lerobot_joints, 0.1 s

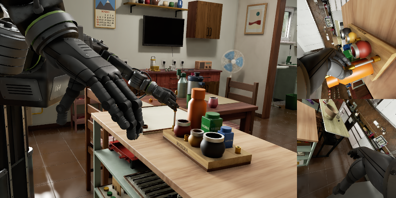R joints 71 115 -56 133 87 -64 36, 355 -423 313, 2 1 -100, 98 -18 2, 81, tips 13 -17 100, 18 95 101, 3 95 102, -10 96 99, -24 93 82. L joints 98 99 -128 130 -5 -23 18, 451 374 148, 70 43 -57, -54 84 -2, 10, tips 13 -28 104, 21 -50 105, 5 -50 105, -8 -36 47, -18 -35 43. Torso joints 797. Base. Camera 458 -749 426, -11 97 -21, 99 12 4
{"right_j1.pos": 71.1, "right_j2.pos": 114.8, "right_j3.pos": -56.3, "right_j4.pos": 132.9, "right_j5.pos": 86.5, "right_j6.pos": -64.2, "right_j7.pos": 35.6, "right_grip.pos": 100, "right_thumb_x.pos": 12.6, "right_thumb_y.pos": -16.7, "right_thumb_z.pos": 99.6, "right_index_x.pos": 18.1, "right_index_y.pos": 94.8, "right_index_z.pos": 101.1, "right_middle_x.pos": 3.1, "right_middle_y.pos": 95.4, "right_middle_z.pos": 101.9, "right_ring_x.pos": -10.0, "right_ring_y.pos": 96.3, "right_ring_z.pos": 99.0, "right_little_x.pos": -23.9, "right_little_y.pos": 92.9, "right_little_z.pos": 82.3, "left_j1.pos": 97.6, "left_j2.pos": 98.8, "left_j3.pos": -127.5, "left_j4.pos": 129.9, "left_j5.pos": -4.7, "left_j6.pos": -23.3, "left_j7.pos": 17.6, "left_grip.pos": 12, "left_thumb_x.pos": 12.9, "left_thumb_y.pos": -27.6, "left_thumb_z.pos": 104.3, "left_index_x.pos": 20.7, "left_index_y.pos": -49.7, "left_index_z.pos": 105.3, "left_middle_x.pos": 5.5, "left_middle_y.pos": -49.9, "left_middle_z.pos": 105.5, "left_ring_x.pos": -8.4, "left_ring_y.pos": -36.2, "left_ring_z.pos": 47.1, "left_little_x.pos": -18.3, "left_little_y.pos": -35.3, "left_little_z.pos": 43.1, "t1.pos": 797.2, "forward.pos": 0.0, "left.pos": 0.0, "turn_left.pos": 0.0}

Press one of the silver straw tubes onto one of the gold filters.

{"right_j1.pos": 71.1, "right_j2.pos": 114.9, "right_j3.pos": -56.3, "right_j4.pos": 133.0, "right_j5.pos": 86.5, "right_j6.pos": -64.2, "right_j7.pos": 35.6, "right_grip.pos": 100, "right_thumb_x.pos": 12.5, "right_thumb_y.pos": -16.9, "right_thumb_z.pos": 99.5, "right_index_x.pos": 17.9, "right_index_y.pos": 95.2, "right_index_z.pos": 100.4, "right_middle_x.pos": 3.2, "right_middle_y.pos": 96.2, "right_middle_z.pos": 102.0, "right_ring_x.pos": -9.9, "right_ring_y.pos": 95.4, "right_ring_z.pos": 98.9, "right_little_x.pos": -23.9, "right_little_y.pos": 93.0, "right_little_z.pos": 82.4, "left_j1.pos": 98.4, "left_j2.pos": 98.1, "left_j3.pos": -129.9, "left_j4.pos": 129.1, "left_j5.pos": -8.8, "left_j6.pos": -23.4, "left_j7.pos": 21.2, "left_grip.pos": 0, "left_thumb_x.pos": 13.8, "left_thumb_y.pos": -39.4, "left_thumb_z.pos": 100.4, "left_index_x.pos": 18.6, "left_index_y.pos": -44.7, "left_index_z.pos": 103.8, "left_middle_x.pos": 5.1, "left_middle_y.pos": -43.9, "left_middle_z.pos": 103.0, "left_ring_x.pos": -8.6, "left_ring_y.pos": -35.6, "left_ring_z.pos": 46.8, "left_little_x.pos": -17.9, "left_little_y.pos": -34.9, "left_little_z.pos": 43.4, "t1.pos": 797.2, "forward.pos": 0.0, "left.pos": 0.1, "turn_left.pos": 0.0}
